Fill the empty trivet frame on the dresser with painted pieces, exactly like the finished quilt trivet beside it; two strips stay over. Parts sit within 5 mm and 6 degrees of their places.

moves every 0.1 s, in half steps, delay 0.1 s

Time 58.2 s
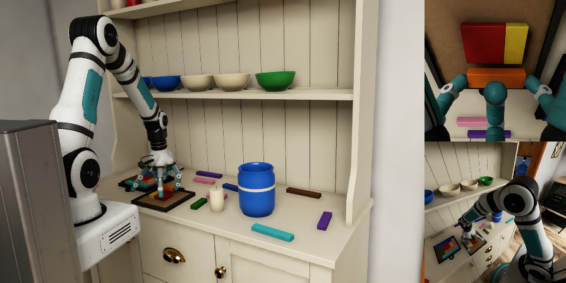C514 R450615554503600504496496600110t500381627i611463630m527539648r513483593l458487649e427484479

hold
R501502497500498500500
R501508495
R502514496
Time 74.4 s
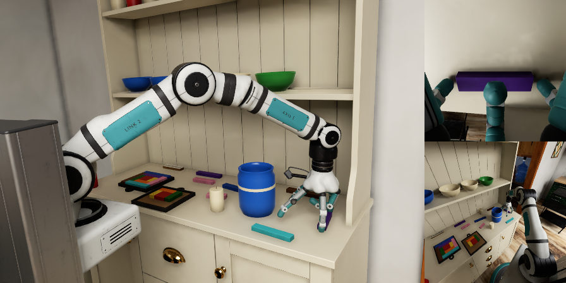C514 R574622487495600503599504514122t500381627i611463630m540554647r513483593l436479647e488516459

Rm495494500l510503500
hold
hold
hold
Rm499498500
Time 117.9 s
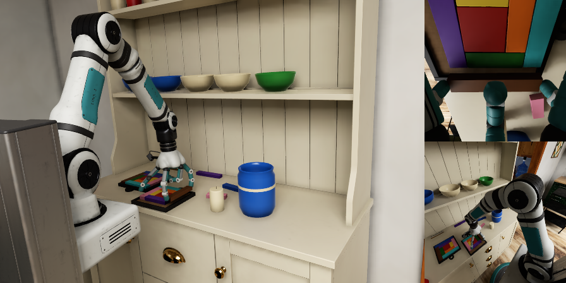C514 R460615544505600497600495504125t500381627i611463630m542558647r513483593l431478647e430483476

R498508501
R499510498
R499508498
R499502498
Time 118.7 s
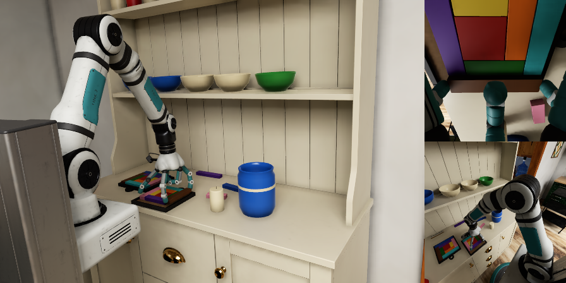C514 R458618545505600497600495503125t500381627i611463630m542558647r513483593l431478647e430484478

R502506499
R501506497
hold
R501500497
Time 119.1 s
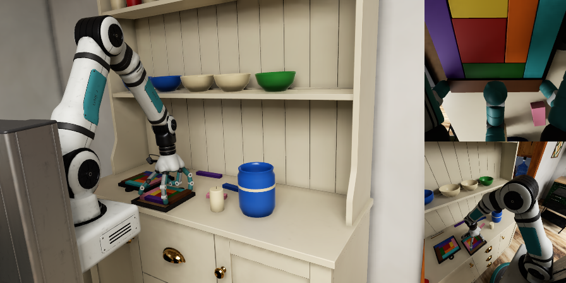C514 R458619545505600497600495503125t500381627i611463630m542558647r513483593l431478647e430484479

hold
hold
Rm503504501l495498501
hold
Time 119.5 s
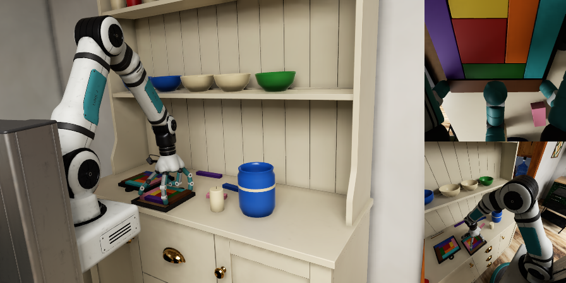C514 R458619545505600497600495503125t500381627i611463630m542558647r513483593l430478647e430484479

hold
Rm504505500l494498500
Rm505506499l494498499
Rm505506499l494497499
Rm505506499l494497499
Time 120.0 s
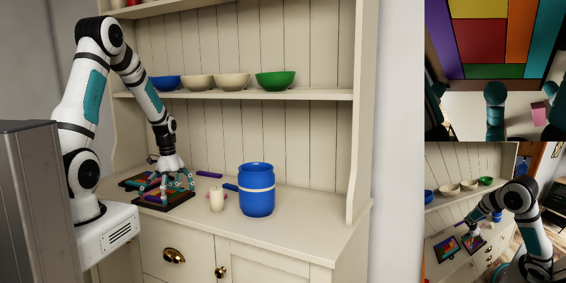C514 R458619545505600497600495503131t500381627i611463630m547565648r513483593l422475647e430484479

Rm504505499l495498499
Rm504505499l495498499
Rm504505498l495498499
Rl495498499
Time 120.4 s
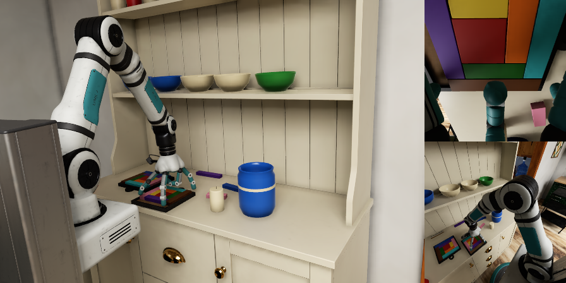C514 R458619545505600497600495503137t500381627i611463630m552572646r513483593l416473646e430484479

hold
R501496497
R501488497
R501474495
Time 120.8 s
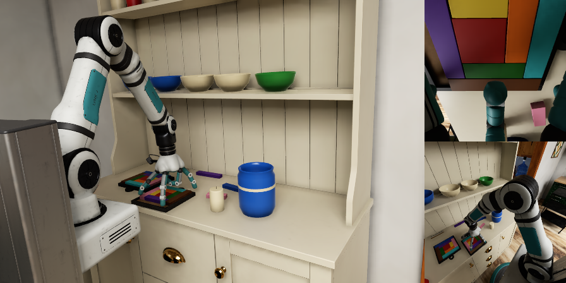C514 R458619545505600497600495503140t500381627i611463630m555576645r513483593l411471645e430484479

R508454486498504501500
R517440474498508501500
R531440451496518500500
R545450427493526500500
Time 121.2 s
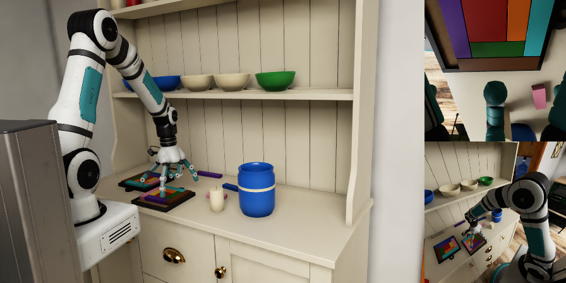C514 R461609541504600496600496499140t500381627i611463630m555576645r513483593l411471645e429481473

R558462414490532499500
R560472410490536499500
R562476409491536501500
R563480406489534502500
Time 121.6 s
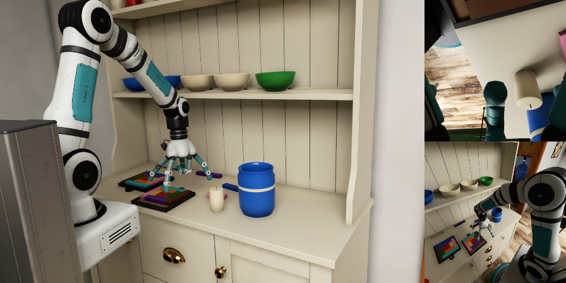C514 R472602523502599489597495475140t500381627i611463630m555576645r513483593l411471645e429477462

R566482407489532502500
R567484406489530502500
R570488407489526502500
R571492408489522502500
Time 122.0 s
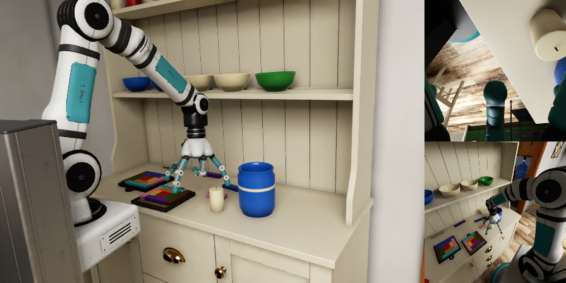C514 R486598503497598482589494454140t500381627i611463630m555576645r513483593l411471645e431476456

R571504416490518503500
R566518428490512503500
R551540449492506502500
R533554469496504500500
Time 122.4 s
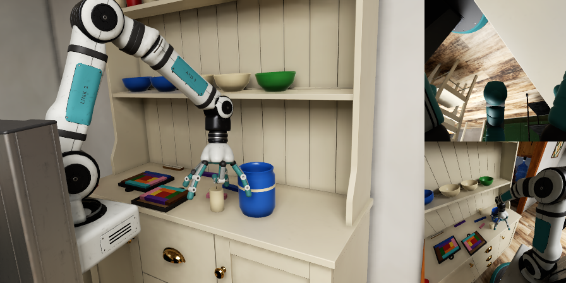C514 R500600487492597477583494444140t500381627i611463630m555576645r513483593l411471645e438477455

R516554484
R505546492
R501532497
R500518500
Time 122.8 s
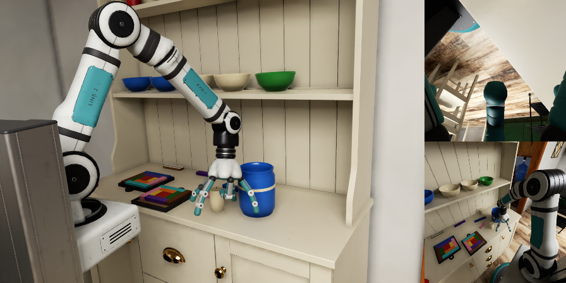C514 R504611484491597476582493443140t500381627i611463630m555576645r513483593l411471645e446481458

R499508498
hold
R499498498
hold
hold
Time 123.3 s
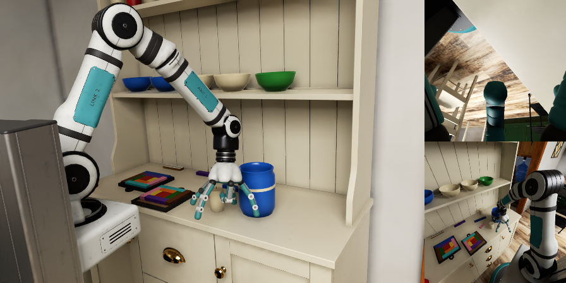C514 R504613484492597476582493443140t500381627i611463630m555576645r513483593l411471645e447482459

hold
hold
hold
R497498499
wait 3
R503500498
R506498499
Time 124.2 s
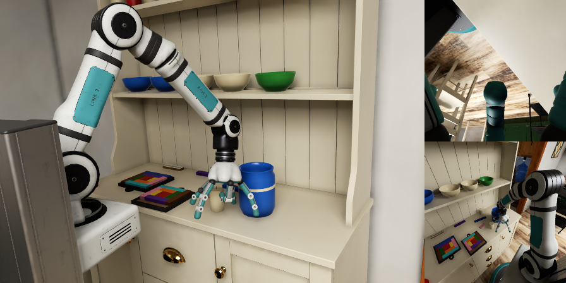C514 R503613484492597476582493443140t500381627i611463630m555576645r513483593l411471645e447482459

R511498498
R511498498
R511500498
R512500500
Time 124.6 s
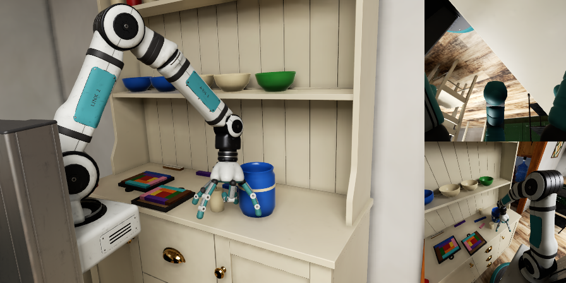C514 R505613484492597476582493443140t500381627i611463630m555576645r513483593l411471645e448482459

R512498500
R512498500499500498500i501502500
R512498500i502505499
R513498499i503507499
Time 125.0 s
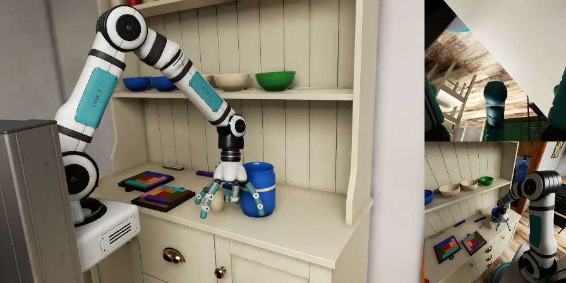C514 R508613484492597475583493444140t500381627i610462630m555576645r513483593l411471645e450483460

R513498499i504509499
R515498498i505509498
R515500498i506508497
R515500498i506505496
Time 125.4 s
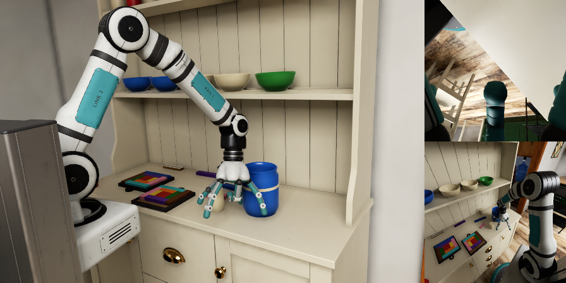C514 R510613484492596475583492445140t500381627i610466631m555576645r513483593l411471645e451484460

R514498501i505501497
R513498499i502495498
R512498500i499490498
R512498500i497490499
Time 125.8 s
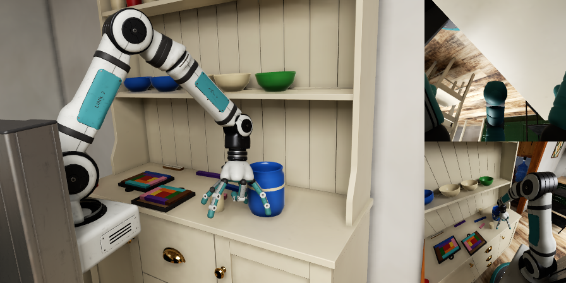C514 R513613484492596475583492444140t500381627i614468629m555576645r513483593l411471645e453485461

R512498500i496490499
R511498498i497500502
R509498499i500505501
R511498498i503510501
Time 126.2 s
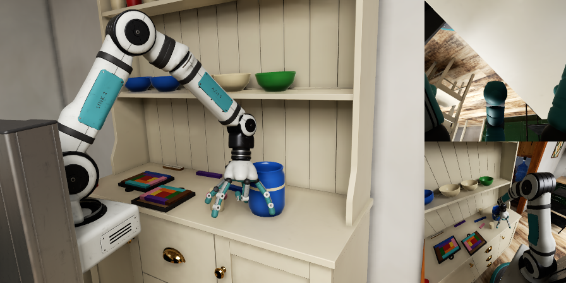C514 R516613485492597475582492444140t500381627i609457629m555576645r513483593l411471645e454485461

R512498497i504510500
R513500499i505509498
R514500501i505509498
R515498498i504509498
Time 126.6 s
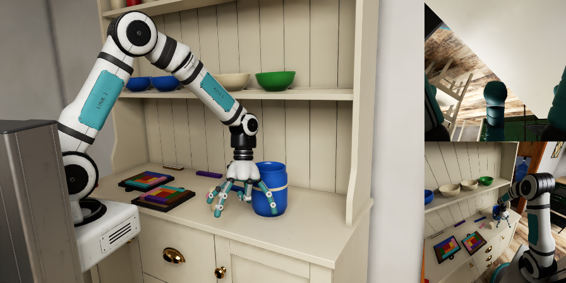C514 R517613485492597475583492445140t500381627i610463631m555576645r513483593l411471645e455486462

R515498498i504509498
R515498498i504506498
R515498498i504502498
R515498498i504497497
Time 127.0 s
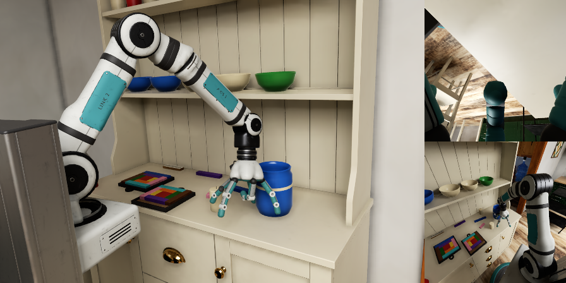C514 R520613485492596475583493445140t500381627i611468630m555576645r513483593l411471645e457487462

R516498500i503494496
R514498501i501492497
R512498500i498494499
R511498498i497498501
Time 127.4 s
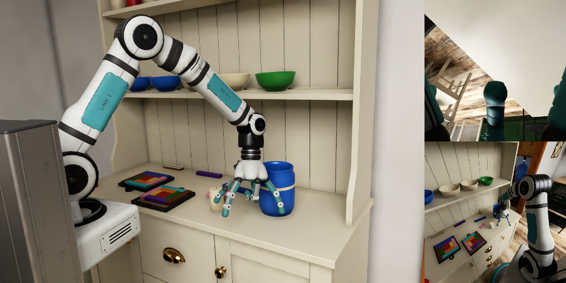C514 R523613485492596475583492444140t500381627i611462629m555576645r513483593l411471645e459488462

R511498498i498504502
R511498498i499510502
R509498499i502510501
Ri505509499
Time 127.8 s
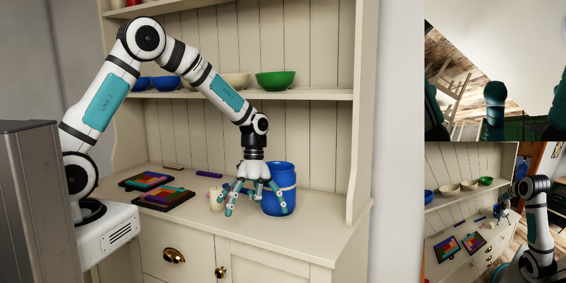C514 R525613485492597475583492444140t500381627i607460632m555576645r513483593l411471645e460489463

R499498498i508508496
R495496499i509508495
R492494498i509505494
R489492497i507500495
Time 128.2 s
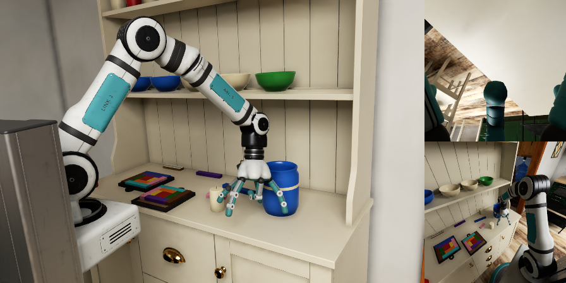C514 R525613485492596475583492444140t500381627i610469631m555576645r513483593l411471645e460489463

R489490497i504493496
R492492498i499490499
Ri495494502
Ri498498500
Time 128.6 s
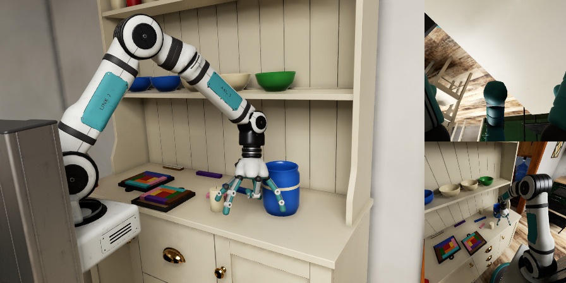C514 R523611485492597475582492444140t500381627i616464626m555576645r513483593l411471645e458488462

Ri500501500
Ri499501501
R491498501i499501501
R483494506502498499500
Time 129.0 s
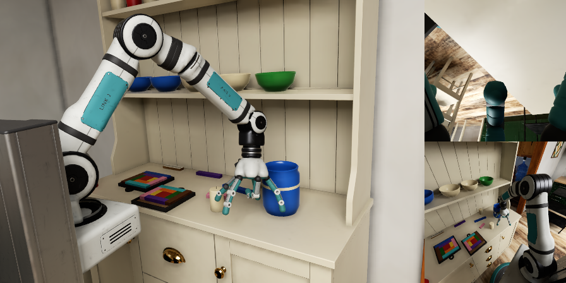C514 R523611485492597475582492444140t500381627i614463628m555576645r513483593l411471645e458488462

R467490515502492499500
R450484525502484499500
R440484540503472498500
R442484556506458499500
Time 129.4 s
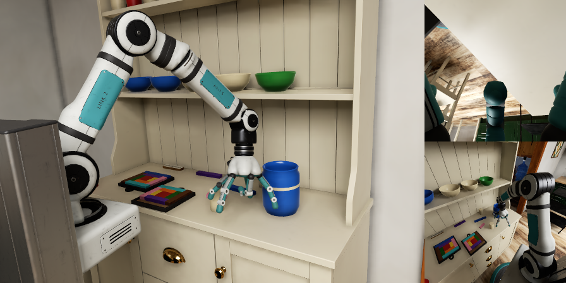C514 R517610489494597476585492448140t500381627i611464629m555576645r513483593l411471645e453485462

R454488563506444499500
R471492564506436499500
R487498559504430500500
R497500558505428501500
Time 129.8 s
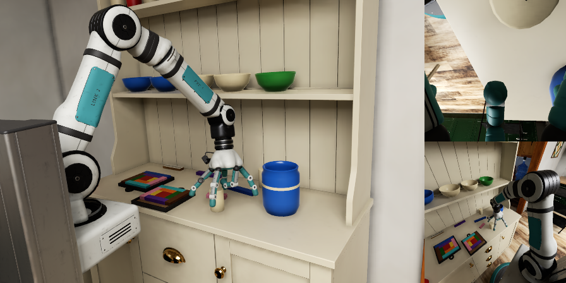C514 R507607502505598479598492484140t500381627i612464629m555576645r513483593l411471645e444482463

R502500555505428501500
R506500552505428501500
R509502550507426503500
R511504549507426503500
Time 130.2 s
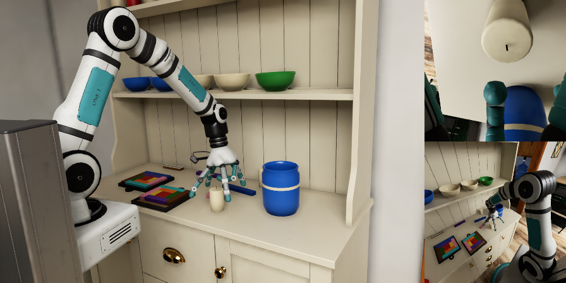C514 R508608514513598487593492536140t500381627i612464629m555576645r513483593l411471645e443482466

R513504548507426503500
R512502551504426502500
R512504551502426503500
R514506555503428505500
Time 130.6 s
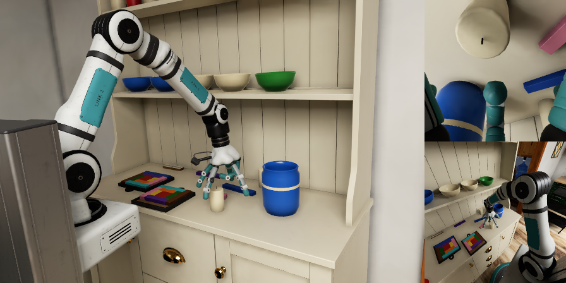C514 R510609525514599498561493579140t500381627i612464629m555576645r513483593l411471645e445484469

R516510562503434505500
R516516574503444505500
R511520580503462505500
R505522574503486505500
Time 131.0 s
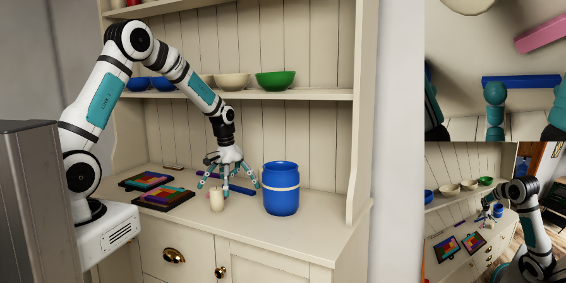C514 R513611540510599506517493598140t500381627i612464629m555576645r513483593l411471645e450490476

R502518557502502503500
R502512534501508502500
R500506516
R500502504
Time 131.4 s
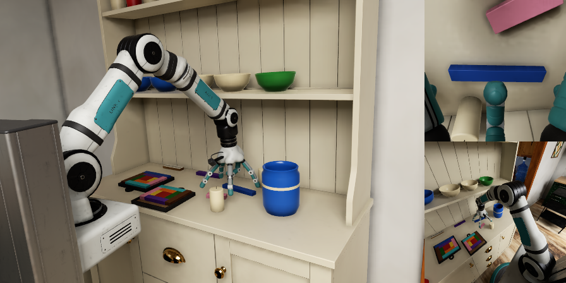C514 R514616553506600507514493599140t500381627i612464629m555576645r513483593l411471645e454497484

R500498500502502499500
hold
R499498498500500500500
R501504497
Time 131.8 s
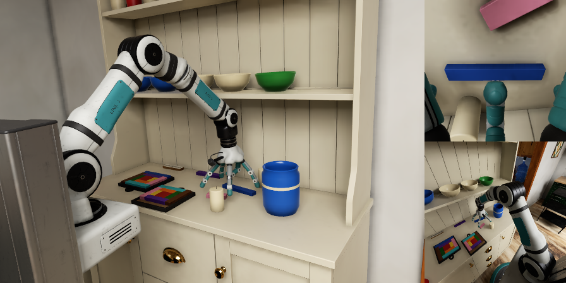C514 R514616553507600507515492599140t500381627i612464629m555576645r513483593l411471645e454497484

R501514497
R501520497
R498524497
R498520497
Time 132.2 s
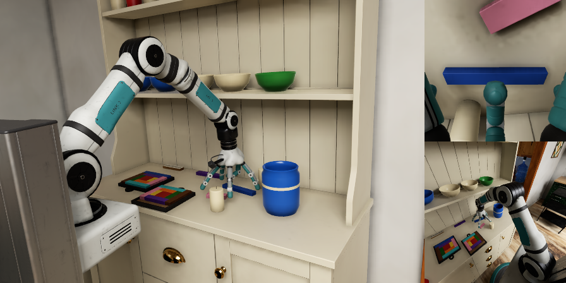C514 R514619553507600507515492599140t500381627i612464629m555576645r513483593l411471645e455498485

R499514498
hold
R499500498
hold
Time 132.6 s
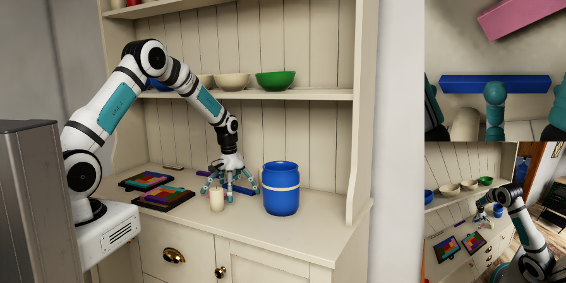C514 R514622553507600507515492599140t500381627i612464629m555576645r513483593l411471645e456500486

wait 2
Rm496495502l504502501
hold
Rl504502501
Rm497496501l505501501
Rl505501501
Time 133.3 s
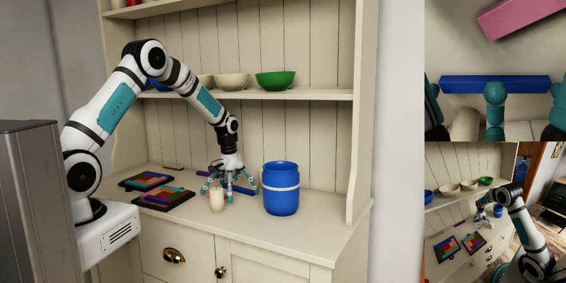C514 R514622553507600507515492599136t500381627i612464629m551571647r513483593l416473646e456500486

Rm498497500l504501500
Rl504501500
Rm498497500l504502500
Rm496496500l505503501
Rm495495501l506504501
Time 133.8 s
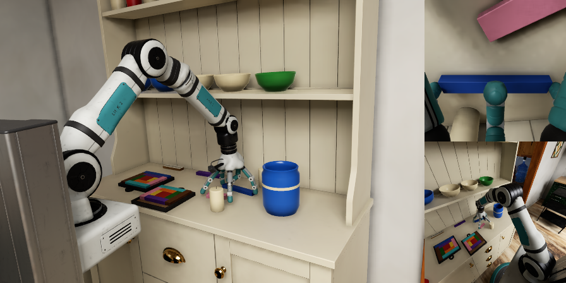C514 R514622553507600507515492599135t500381627i612464629m551569646r513483593l419473646e456500486

Rm494495502l507505502
Rm493494503l507506503
hold
R497490499500496500500
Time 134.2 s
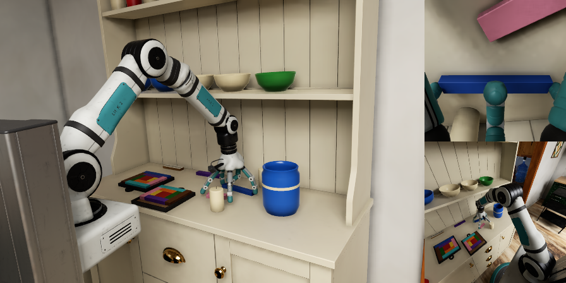C514 R514622553507600507515492599134t500381627i612464629m551569646r513483593l420474646e456500486

R491480501500490500500
R477470504500476500500
R462466506500460500500
R445460510500448500500
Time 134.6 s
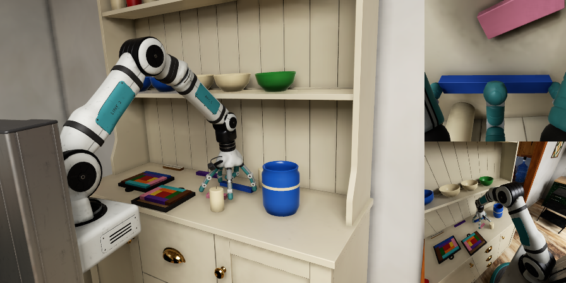C514 R512619554506600507506493600134t500381627i612464629m550568646r513483593l419474646e454498485

R432456511500442500500
R414454505500446500500
R401452499500458500500
R390450487
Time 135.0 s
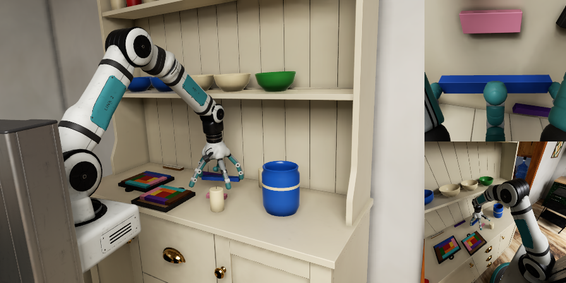C514 R498610556503600509467493594134t500381627i612464629m550568646r513483593l419475646e446491482

R385452476501500502500
R383458465501516502500
R387464458501526502500
R391472451498532501500
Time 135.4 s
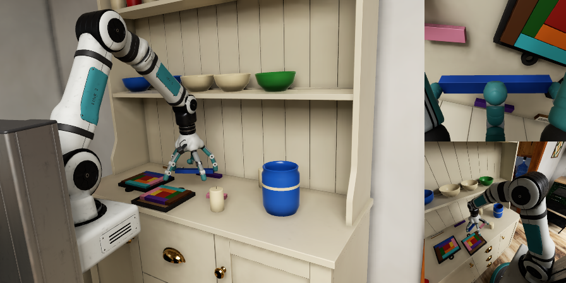C514 R474601552503599510463492593134t500381627i612464629m550568646r513483593l419475646e432481471

R394480444498536501500
R396488436499534503500
R401498431501530502500
R415528432501520502500
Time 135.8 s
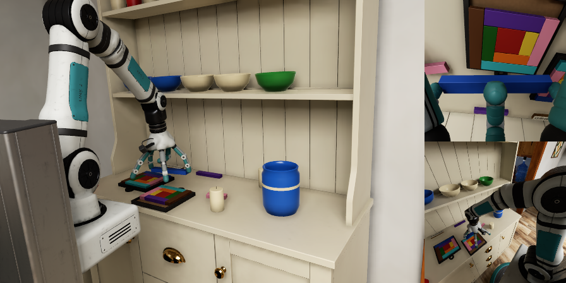C514 R451596541505599508486492599134t500381627i612464629m550568646r513483593l419475646e421475457

R432558438499512503500
R461576458
R484574481
R497558495
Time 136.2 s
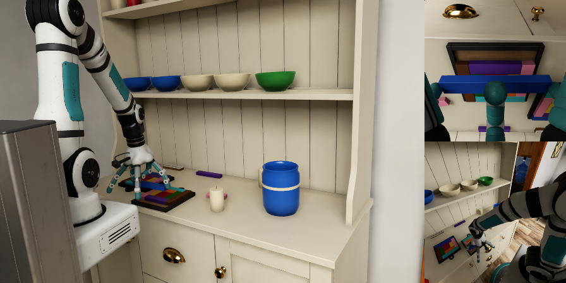C514 R436607529506599508496492600134t500381627i612464629m550568646r513483593l419475646e417474452

R501536497500500500500
R501514497
hold
hold
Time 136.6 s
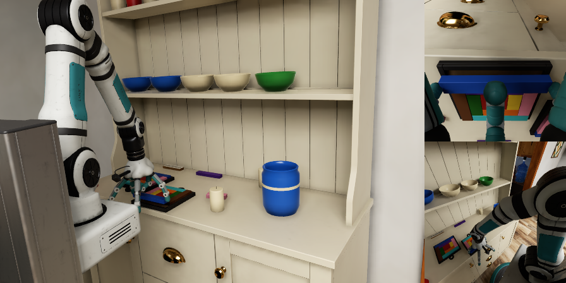C514 R435616528506600508496493600134t500381627i612464629m550568646r513483593l419475646e419475459

hold
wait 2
R503498498
hold
hold
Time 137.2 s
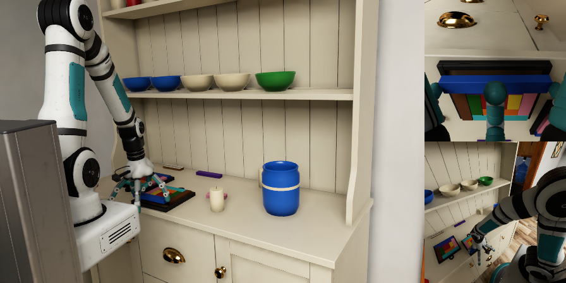C514 R435616528506600508496492600134t500381627i612464629m550568646r513483593l419475646e419475459

hold
R503504498
R505508497
R503510498
R502510499
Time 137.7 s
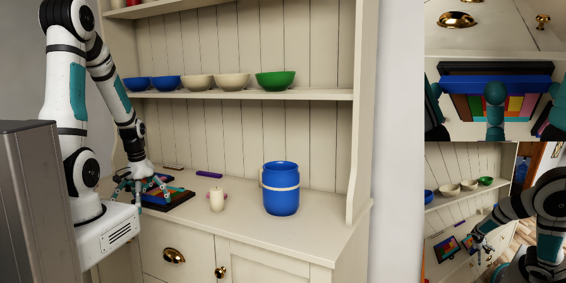C514 R436617528506600508496492600134t500381627i612464629m550568646r513483593l419475646e419475460

R503508501
hold
R504500502
R504498502
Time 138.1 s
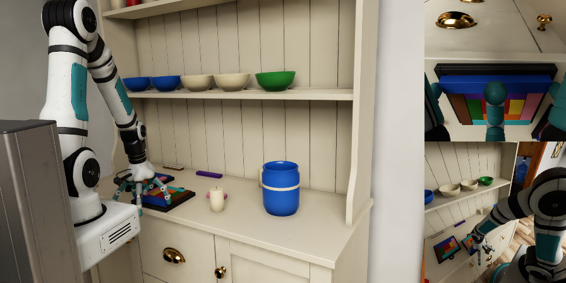C514 R436618529506600508496492600134t500381627i612464629m550568646r513483593l419475646e420476462

R503500501
R503504498
R503506498
R502506499
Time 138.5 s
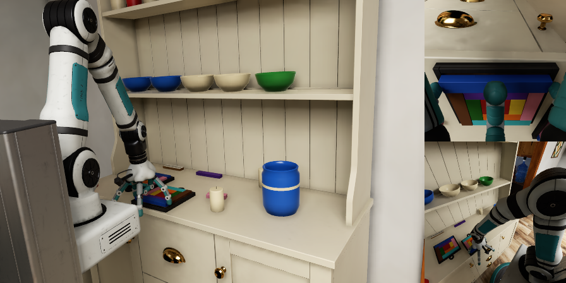C514 R437619529506600508496492600134t500381627i612464629m550568646r513483593l419474647e420476463

hold
hold
hold
Rm503504500l495498500
Rl496499500
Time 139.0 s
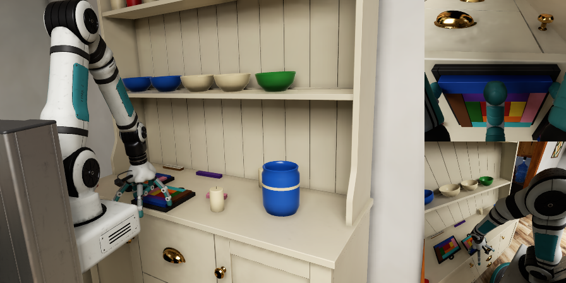C514 R437620529506600508496492600134t500381627i612464629m551568646r513483593l419474647e420477464

Rl496499500
R501500497m503505499l495498499
Rm502503499l497499499
Rm501502499l498499499
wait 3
R502490496t500531519i469510517m495494502r482525542l507502501
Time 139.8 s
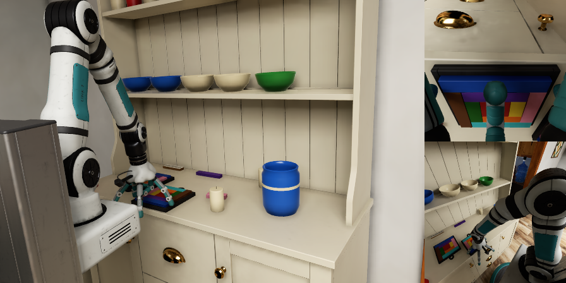C514 R437620529506600508496492600139t500381627i612464629m555575645r513483593l412472646e420477464

R502478496t500530520i473509517m497497502r445575557l504501501
R499458494t500524515i479507514m499499501r437587546l501500501
R494444490
R485434474t500500501r473536495
